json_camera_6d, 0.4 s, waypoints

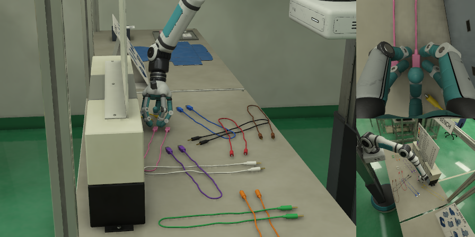R -81 15 1926, -5 99 -13, -51 9 86, 28, tips 0 -24 146, 23 -8 147, 12 16 147, 13 -17 94, -20 -7 147. Base. Camera 716, 0 -94 -35
{"arm": {"position": [-0.081, 0.015, 1.926], "rotation": [-0.860, -0.112, -0.497, -0.507, 0.091, 0.857], "gripper": 0.028, "thumb": [0.000, -0.024, 0.146], "index": [0.023, -0.008, 0.147], "middle": [0.012, 0.016, 0.147], "ring": [0.013, -0.017, 0.094], "little": [-0.020, -0.007, 0.147]}, "base": [0.000, 0.000, 0.000]}

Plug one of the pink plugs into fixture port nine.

{"arm": {"position": [-0.081, 0.031, 1.929], "rotation": [-0.867, -0.114, -0.485, -0.495, 0.083, 0.865], "gripper": 0.028, "thumb": [0.000, -0.025, 0.147], "index": [0.024, -0.007, 0.146], "middle": [0.011, 0.016, 0.147], "ring": [0.013, -0.017, 0.094], "little": [-0.020, -0.007, 0.147]}, "base": [0.000, 0.000, 0.000]}
